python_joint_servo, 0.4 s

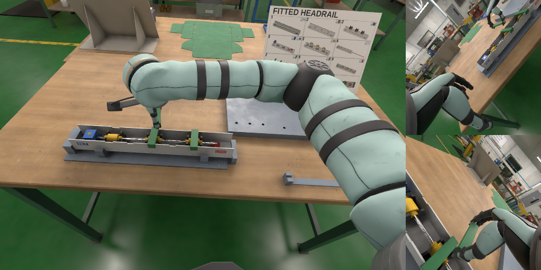R joints 89 38 -70 100 86 -110 123, 549 -36 85, 0 -1 -100, 99 -15 0, 58, tips 13 5 105, 20 75 105, 5 76 105. L joints 55 113 -50 128 110 -47 25, 423 339 132, 0 0 -100, -91 42 0, 48, tips 13 2 104, 12 -80 105, 5 -36 62. Torso joints 228. Base. Head -18 42. Camera 147 -24 464, 60 -23 -76, -30 -95 5
right.servo_j([1.549, 0.658, -1.217, 1.737, 1.498, -1.920, 2.151])
right.gripper.move(0.058)
right.move_thumb(0.013, 0.005, 0.105)
right.move_index(0.020, 0.075, 0.105)
right.move_middle(0.005, 0.076, 0.105)
left.servo_j([0.966, 1.974, -0.866, 2.228, 1.925, -0.813, 0.434])
left.gripper.move(0.048)
left.move_thumb(0.013, 0.002, 0.104)
left.move_index(0.012, -0.080, 0.105)
left.move_middle(0.005, -0.036, 0.062)
torso.move(0.228)
base.move(0.000, 0.000, 0.000)
head.move(-0.313, 0.729)

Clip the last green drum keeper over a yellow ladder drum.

right.servo_j([1.689, 0.284, -1.284, 1.341, 1.571, -2.017, 2.370])
right.gripper.move(0.043)
right.move_thumb(0.015, 0.036, 0.099)
right.move_index(0.019, 0.059, 0.105)
right.move_middle(0.005, 0.060, 0.103)
left.servo_j([0.967, 1.973, -0.865, 2.230, 1.923, -0.814, 0.438])
left.gripper.move(0.047)
left.move_index(0.013, -0.080, 0.104)
left.move_middle(0.005, -0.036, 0.061)
